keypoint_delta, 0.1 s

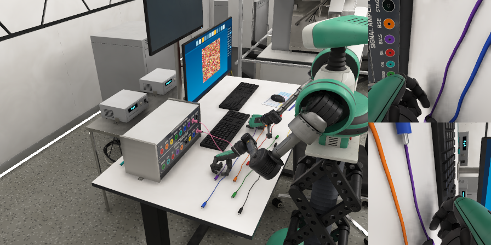R 363 1027 1760, 20 72 67, -96 0 28, 9, tips 17 30 107, 18 64 108, 6 44 75, -10 40 66, -22 39 59. L 103 1027 1325, -34 72 -60, 87 -1 -49, 8, tips 18 -31 107, 18 -64 108, 7 -44 74, -10 -40 66, -21 -39 60. Base. Camera 1031, -3 48 88, 100 6 0

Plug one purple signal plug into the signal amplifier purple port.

R500504500496501501504501499t500499500i500500500m500500500r500500500l500500500 L500504499504500499496500503t500500500i500500500m500500500r500500500l500500500 B500500500
